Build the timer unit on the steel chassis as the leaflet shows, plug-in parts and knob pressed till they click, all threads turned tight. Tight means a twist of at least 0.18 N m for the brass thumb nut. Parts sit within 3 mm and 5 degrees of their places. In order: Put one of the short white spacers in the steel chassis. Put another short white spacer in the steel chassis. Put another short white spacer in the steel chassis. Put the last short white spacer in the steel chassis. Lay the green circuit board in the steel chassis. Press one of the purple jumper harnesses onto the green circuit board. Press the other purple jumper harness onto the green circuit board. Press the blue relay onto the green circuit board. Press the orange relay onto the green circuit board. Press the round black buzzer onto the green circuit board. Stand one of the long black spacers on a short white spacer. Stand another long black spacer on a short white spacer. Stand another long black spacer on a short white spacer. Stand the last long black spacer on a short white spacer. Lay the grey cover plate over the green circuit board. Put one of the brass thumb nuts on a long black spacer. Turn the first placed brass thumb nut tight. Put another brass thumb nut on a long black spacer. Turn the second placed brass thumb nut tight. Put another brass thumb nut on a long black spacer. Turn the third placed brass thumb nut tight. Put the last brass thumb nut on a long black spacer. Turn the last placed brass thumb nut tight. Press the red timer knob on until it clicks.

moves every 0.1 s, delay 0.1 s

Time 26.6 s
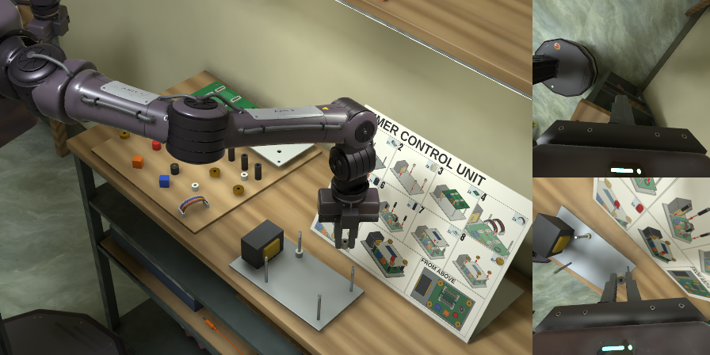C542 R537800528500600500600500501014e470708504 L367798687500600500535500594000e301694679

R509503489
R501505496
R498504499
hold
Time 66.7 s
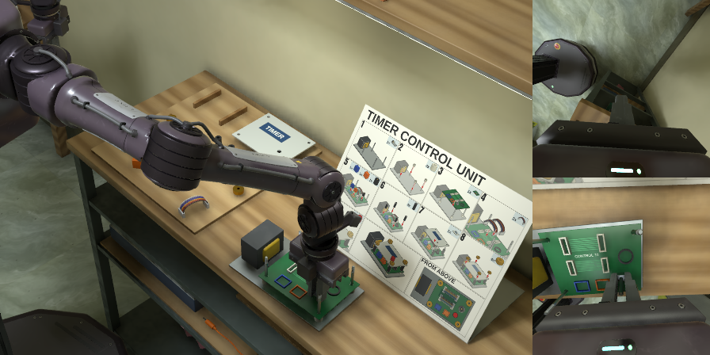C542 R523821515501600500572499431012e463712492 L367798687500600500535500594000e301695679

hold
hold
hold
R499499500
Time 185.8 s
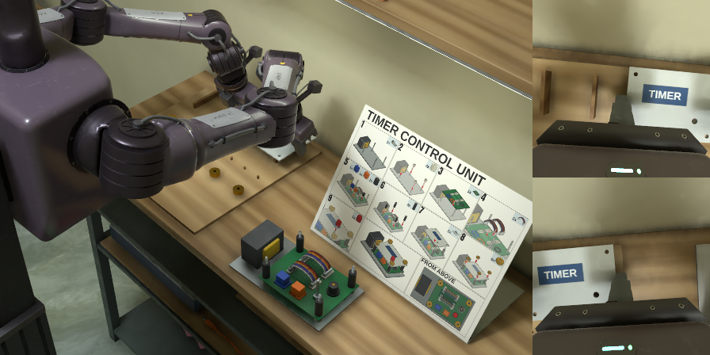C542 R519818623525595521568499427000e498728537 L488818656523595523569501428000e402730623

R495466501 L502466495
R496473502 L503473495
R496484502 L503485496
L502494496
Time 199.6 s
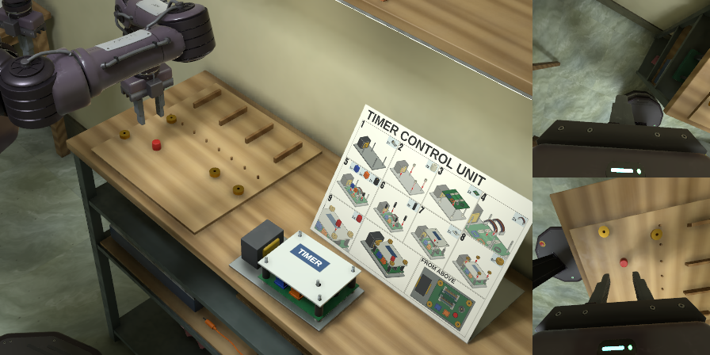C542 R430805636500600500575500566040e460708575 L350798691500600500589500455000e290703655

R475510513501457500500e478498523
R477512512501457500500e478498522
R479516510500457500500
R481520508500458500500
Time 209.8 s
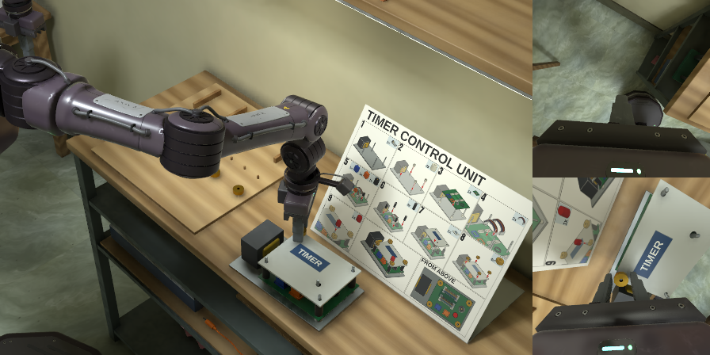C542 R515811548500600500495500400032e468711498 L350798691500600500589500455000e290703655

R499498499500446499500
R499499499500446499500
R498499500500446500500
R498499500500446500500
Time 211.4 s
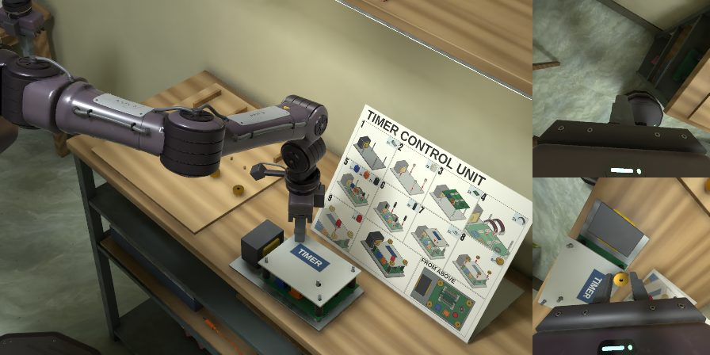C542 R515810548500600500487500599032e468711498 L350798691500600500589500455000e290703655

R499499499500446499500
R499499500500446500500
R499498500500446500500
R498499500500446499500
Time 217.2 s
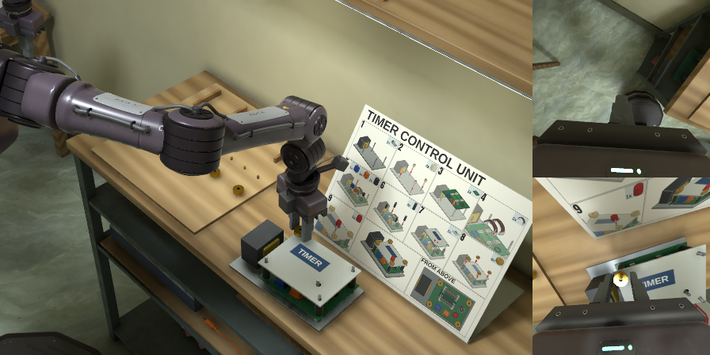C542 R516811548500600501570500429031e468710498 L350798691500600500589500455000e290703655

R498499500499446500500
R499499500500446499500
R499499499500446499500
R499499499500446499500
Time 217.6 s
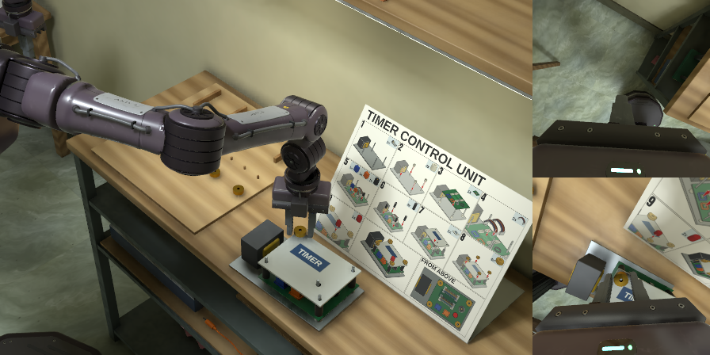C542 R516811548500600501600500504031e469710498 L350798691500600500589500455000e290703655

R498499500500446500500
R499499500500446500500
R499499500500446499500
R498499499500447499500
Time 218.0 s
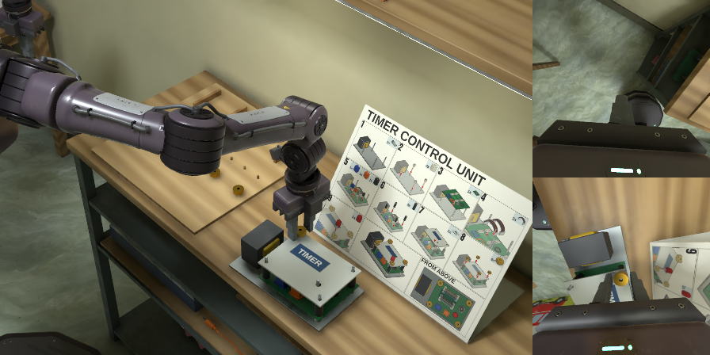C542 R516811548500600501572500570031e469710499 L350798691500600500589500455000e290703655

R498498499500446499500
R499498499500446499500
R499499499500446499500
R499499500500446500500
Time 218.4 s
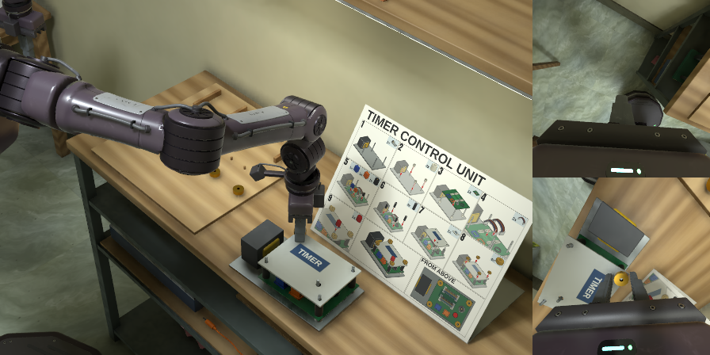C542 R515811548500600501487499599031e468710498 L350798691500600500589500455000e290703655

R499499500500446500500
R498499500500446499500
R498499499500446499500
R499499499500446499500
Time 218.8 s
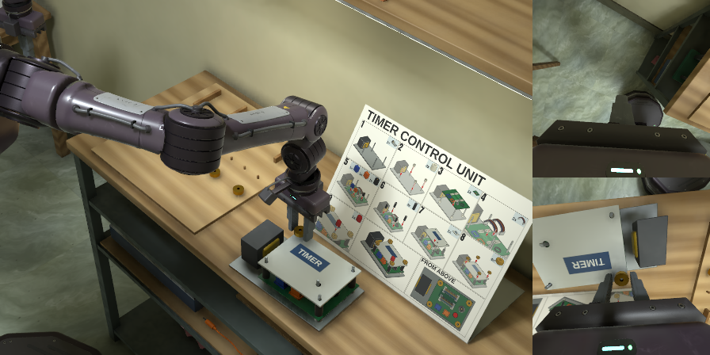C542 R515811548500600501418500557031e469710498 L350798691500600500589500455000e290703655

R499499500500447500500
R499499500499446500500
R499499499500446499500
R498499499500450499468
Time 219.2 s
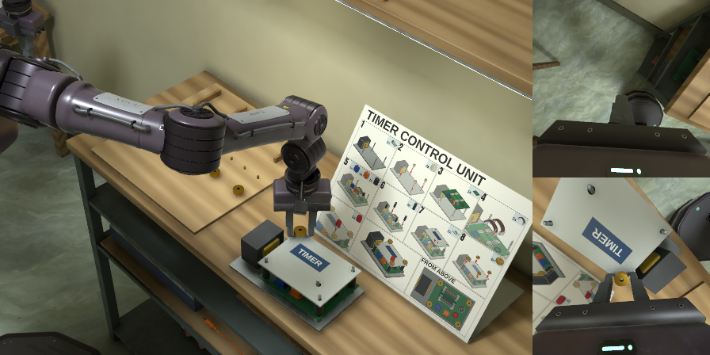C542 R516811548500600500402500478031e469710499 L350798691500600500589500455000e290703655

R498498499500466500500
R499498500500484500500
R499499500500495500500
hold
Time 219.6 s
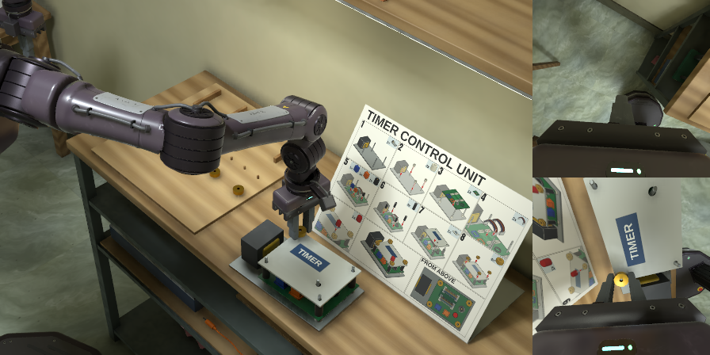C542 R515810548500600500420500440024e469710499 L350798691500600500589500455000e290703655

hold
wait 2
R499499500500523500500
R499500500500546500500
R499500500500554500500
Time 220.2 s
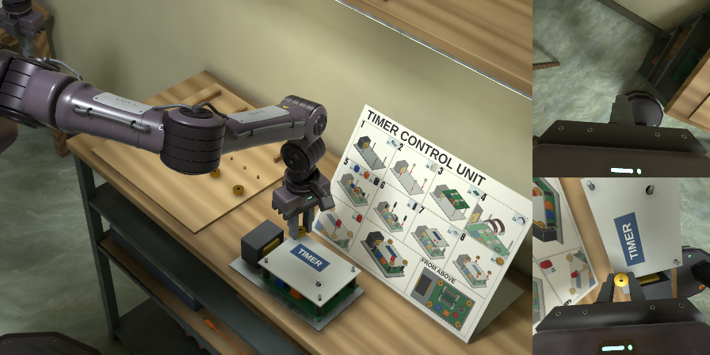C542 R515810548500600500408500460023e469710499 L350798691500600500589500455000e290703655

R499499500501555500500
R499499500501555500500
R499499500500555500500
R499499500500555500500
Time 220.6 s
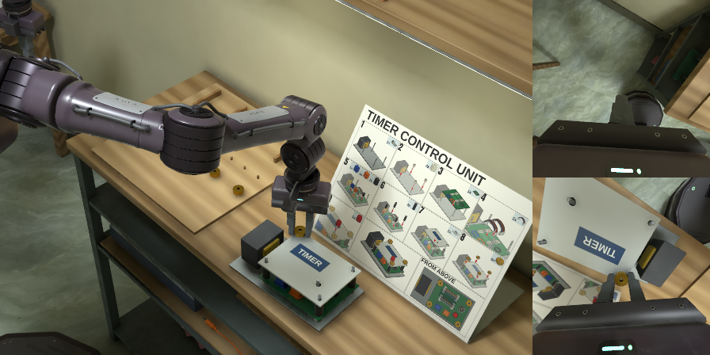C542 R515811548500600500405500532023e469710499 L350798691500600500589500455000e290703655

R499499500501554500500
R499499500501554500500
R500499499501555500500
R500499499501555500500
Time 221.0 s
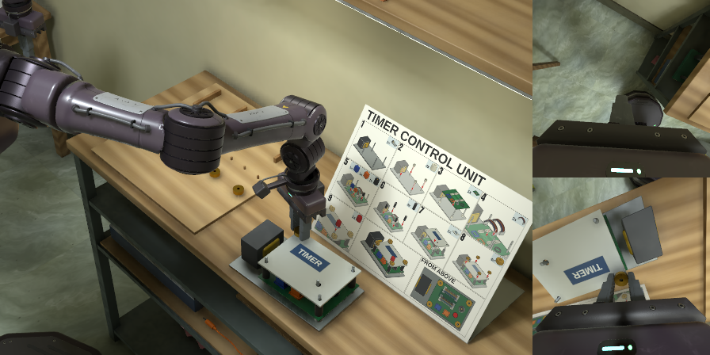C542 R515811548500600500460500592023e469710499 L350798691500600500589500455000e290703655

R500499499500554500500
R500499499500554500500
R500499499500555500500
R500499499500555500500
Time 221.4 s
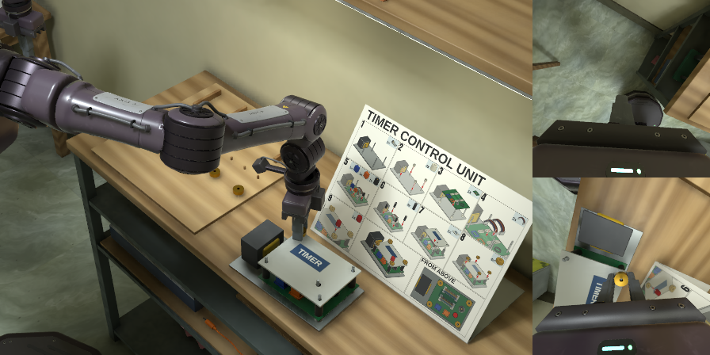C542 R515811548500600500551500586023e469710499 L349798691500600500589500455000e290703655

R499499499500555500500
R499499499501555500500
R499499499501554500500
R499499499500554500500
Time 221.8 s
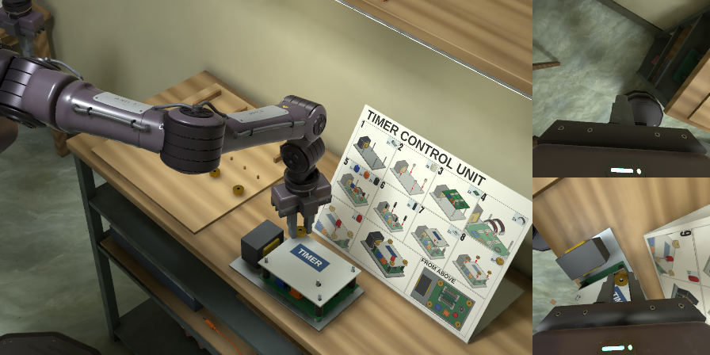C542 R515811548500600501598499520023e469709499 L350798691500600500589500455000e290703655

R499499499500555501500
R499499499500555501500
R499499499500554500500
R499499499501554500500
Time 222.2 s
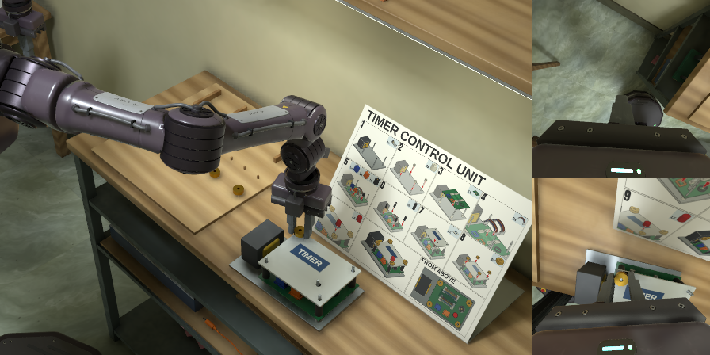C542 R515811548500600500580500440023e469710499 L350798691500600500589500455000e290703655

R499499499501555500500
R499499499501555500500
R499499499501554500500
R499499499501554500500
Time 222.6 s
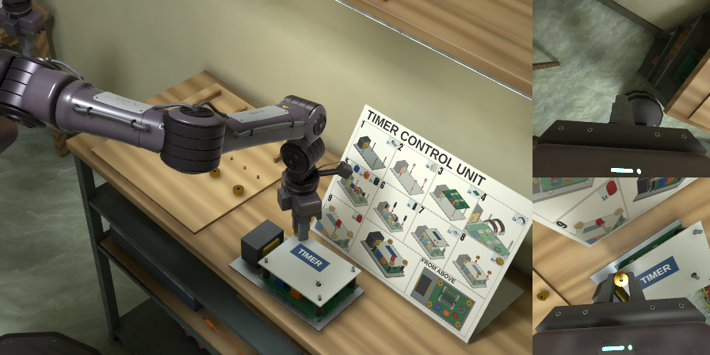C542 R515811548500600500520500402023e469710499 L350798691500600500589500455000e290703655

R499499499501551500510
R499499499501532500509
hold
hold
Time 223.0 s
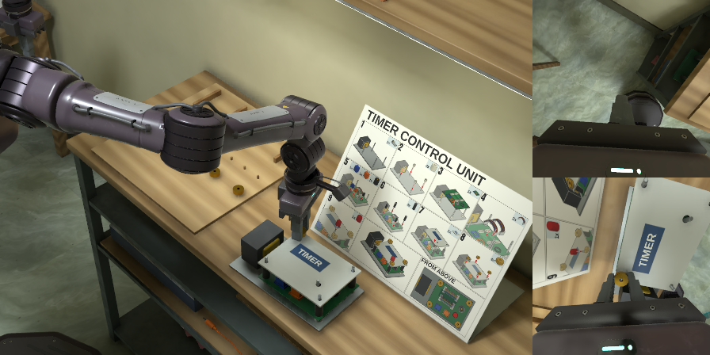C542 R515811548500600500452500412027e469710499 L350798691500600500589500455000e290703655

R498499500500496500500
R498499501500477500500
R499499501500456500500
R499499499500448500500
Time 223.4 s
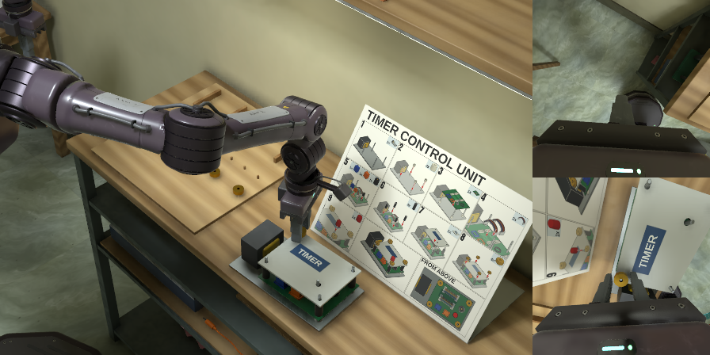C542 R516811548500600500475500403032e469710499 L350798691500600500589500455000e290703655

R498499499500446499500
R498499499500446499500
R498499499500446500500
R499499500500446500500
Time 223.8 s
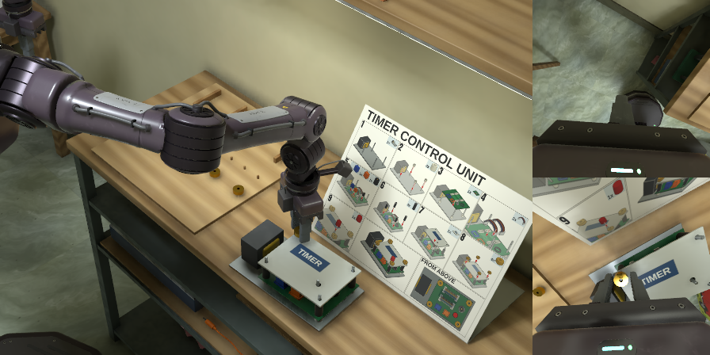C542 R515811548500600500554500416032e469709499 L350798691500600500589500455000e290703655

R499499500500446500500
R499499499500446499500
R498499499500446499500
R498498499500446499500
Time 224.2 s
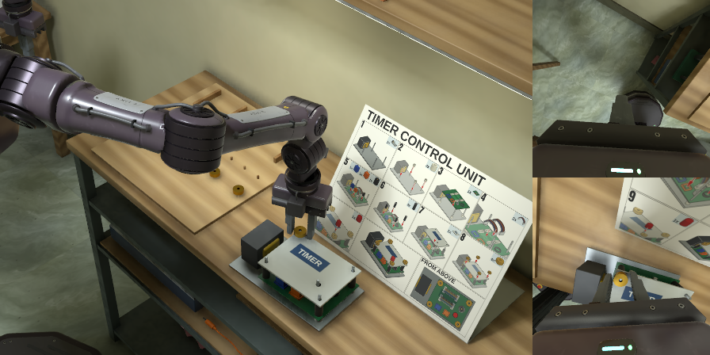C542 R516811548500600501599500484032e469709499 L350798691500600500589500455000e290703655

R498499500500447500500
R499499500500447500500
R499499500500446499500
R499499499500446499500
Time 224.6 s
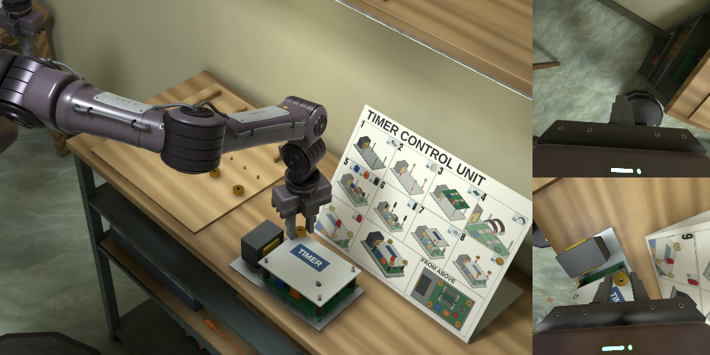C542 R516811548500600501585500553032e469710499 L350798691500600500589500455000e290703655

R498499499500446499500
R498499499500446499500
R499498499500446499500
R499498499500446500500
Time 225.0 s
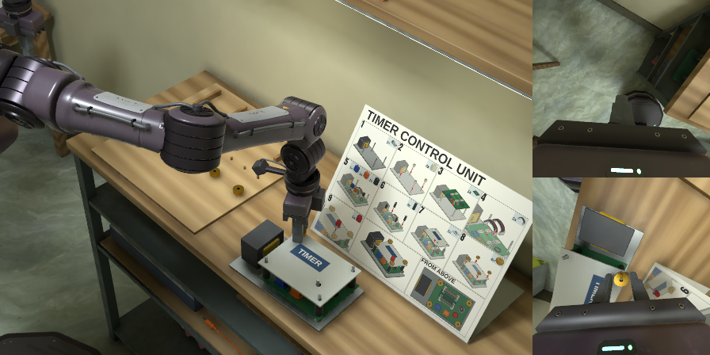C542 R515811548500600501508499600032e469709499 L350798691500600500589500455000e290703655

R499499499499446500500
R498500500500446499500
R498499500500446499500
R499498499500446499500
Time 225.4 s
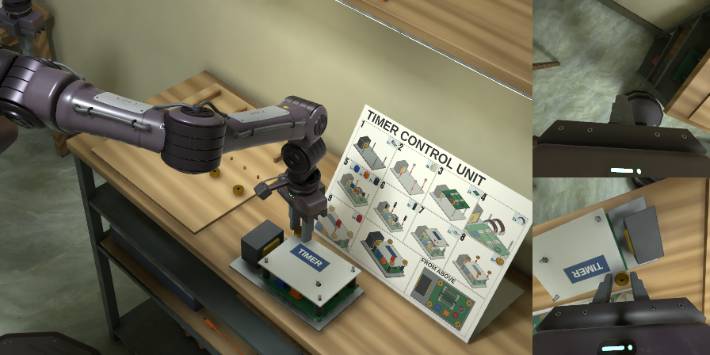C542 R516811548500600500439500580032e469709499 L350798691500600500589500455000e290703655

R499499499500446500500
R498499499500446500500
R498499500500446500500
R499499500500446499500
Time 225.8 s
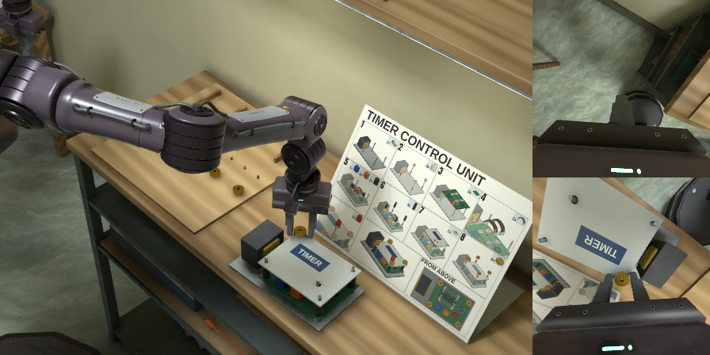C542 R516811548500600501400500509032e469709499 L350798691500600500589500455000e290703655

R498499499500450499468
R498498499500467500500
R499498499500485500500
R499499500500495500500
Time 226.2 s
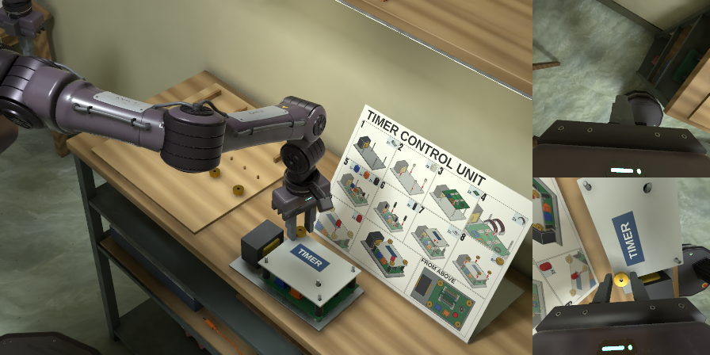C542 R515811548500600501418500443026e469709499 L350798691500600500589500455000e290703655

hold
hold
hold
hold
R499499499500522500500
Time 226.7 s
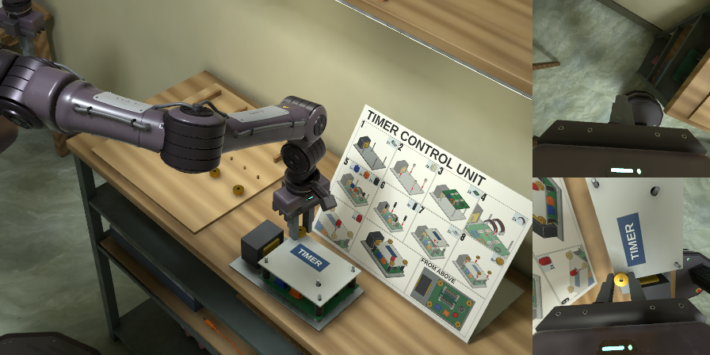C542 R515811548500600501420500439024e469709499 L350798691500600500589500455000e290703655

R499499499500544500500
R499499499500552500500
R499499500500552500500
R499499500500552500500
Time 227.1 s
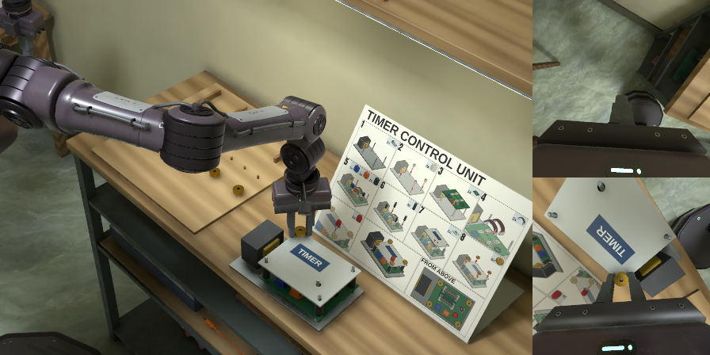C542 R515811548500600500400500508024e469709499 L350798691500600500589500455000e290703655

R499499500500552500500
R499499500501552500500
R499499500501552500500
R500499500501553501500
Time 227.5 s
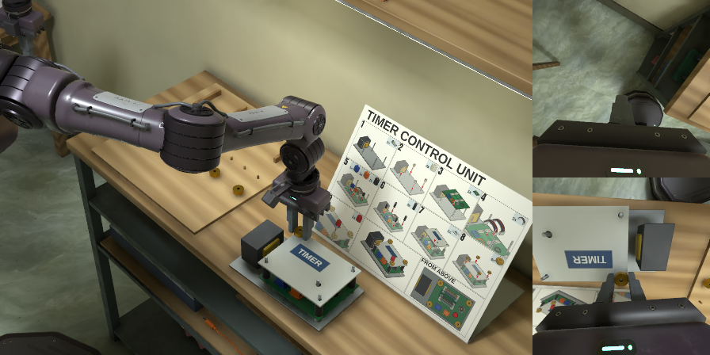C542 R515811548501600500436500577024e469709499 L350798691500600500589500455000e290703655

R500499500501553501500
R500499500501552500500
R500499499501552500500
R500499499501552500500
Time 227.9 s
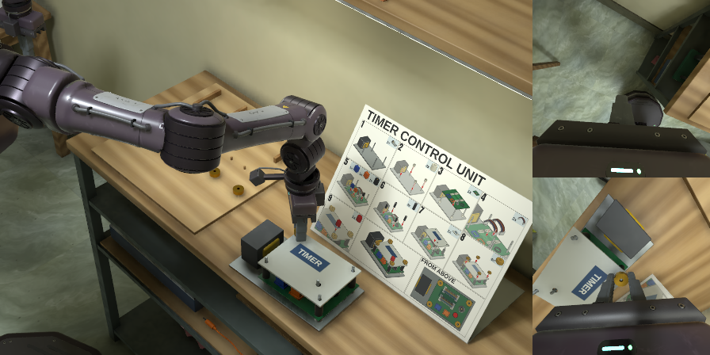C542 R515811548500600500512500599024e469709499 L350798691500600500589500455000e290703655

R500499499501552500500
R500499499501553500500
R500499499500553500500
R500499499500552500500
